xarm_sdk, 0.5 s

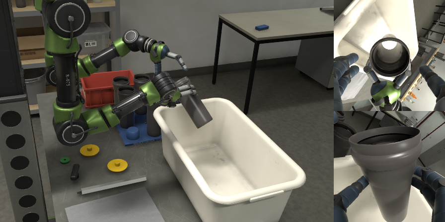R 537 -76 325, 83 43 -36, 54 -46 71, 67, tips 0 -41 145, 12 43 147, -12 42 147. L 511 -7 390, 37 -63 -68, 54 -45 71, 104, tips 0 61 145, 12 -60 147, -12 -60 146. Base. Camera -37 -1298 1038, 32 80 -50, 93 -35 4
right.set_servo_cartesian([537.3, -76.4, 324.7, 117.2, -37.6, 99.9])
right.set_gripper_position(450)
right.move_thumb(0.0, -41.1, 144.8)
right.move_index(11.5, 42.9, 146.8)
right.move_middle(-11.5, 42.5, 146.7)
left.set_servo_cartesian([510.9, -7.2, 389.7, 133.9, 10.1, 39.7])
left.set_gripper_position(699)
left.move_thumb(0.0, 61.0, 145.3)
left.move_index(11.5, -59.9, 146.8)
left.move_middle(-11.5, -59.8, 146.5)
base.move(0.0, 0.0, 0.0)

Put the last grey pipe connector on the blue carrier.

right.set_servo_cartesian([537.5, -76.7, 324.5, 117.2, -37.5, 100.0])
right.set_gripper_position(351)
right.move_thumb(0.0, -13.1, 138.5)
right.move_index(11.5, 18.1, 142.8)
right.move_middle(-11.5, 18.6, 142.9)
left.set_servo_cartesian([532.4, -40.9, 351.8, 134.4, 10.2, 39.7])
left.set_gripper_position(675)
left.move_thumb(0.0, 59.1, 145.7)
left.move_index(11.5, -58.1, 146.2)
left.move_middle(-11.5, -58.0, 146.4)
base.move(-0.1, 0.1, 0.0)
